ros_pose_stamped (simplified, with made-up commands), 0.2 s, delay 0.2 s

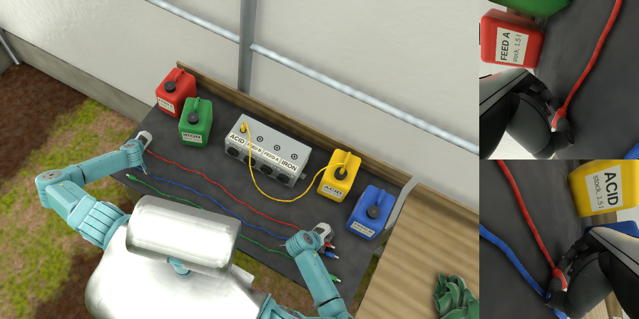R 447 -272 820, 1 -50 -87, 100 2 0, 3, tips 17 33 107, 18 58 108, 6 44 74. L 429 521 820, -1 50 -87, -100 -3 -1, 3, tips 17 -33 107, 18 -58 108, 7 -43 74. Base. Camera -94 -188 2305, 40 21 -89, 50 -86 3
right_pose: {position: {x: 0.4465, y: -0.2721, z: 0.8201}, orientation: {x: 0.676, y: 0.691, z: -0.179, w: 0.183}}
right_gripper: {position: 0.0032}
right_thumb: {thumb_x: 0.0172, thumb_y: 0.0327, thumb_z: 0.1068}
right_index: {index_x: 0.0183, index_y: 0.0580, index_z: 0.1081}
right_middle: {middle_x: 0.0063, middle_y: 0.0437, middle_z: 0.0738}
left_pose: {position: {x: 0.4292, y: 0.5211, z: 0.8201}, orientation: {x: -0.693, y: 0.674, z: 0.183, w: 0.182}}
left_gripper: {position: 0.0028}
left_thumb: {thumb_x: 0.0172, thumb_y: -0.0327, thumb_z: 0.1068}
left_index: {index_x: 0.0183, index_y: -0.0579, index_z: 0.1082}
left_middle: {middle_x: 0.0065, middle_y: -0.0431, middle_z: 0.0745}
base: {forward: 0.0000, left: 0.0000, turn_left: 0.000}

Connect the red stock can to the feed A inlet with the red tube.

right_pose: {position: {x: 0.4450, y: -0.2727, z: 0.8180}, orientation: {x: 0.675, y: 0.691, z: -0.181, w: 0.182}}
right_gripper: {position: 0.0000}
right_thumb: {thumb_x: 0.0192, thumb_y: 0.0447, thumb_z: 0.1008}
right_index: {index_x: 0.0213, index_y: 0.0460, index_z: 0.1020}
right_middle: {middle_x: 0.0063, middle_y: 0.0438, middle_z: 0.0686}
left_pose: {position: {x: 0.4280, y: 0.5212, z: 0.8179}, orientation: {x: -0.692, y: 0.674, z: 0.184, w: 0.181}}
left_gripper: {position: 0.0005}
left_thumb: {thumb_x: 0.0182, thumb_y: -0.0437, thumb_z: 0.1008}
left_index: {index_x: 0.0204, index_y: -0.0468, index_z: 0.1024}
left_middle: {middle_x: 0.0066, middle_y: -0.0432, middle_z: 0.0693}
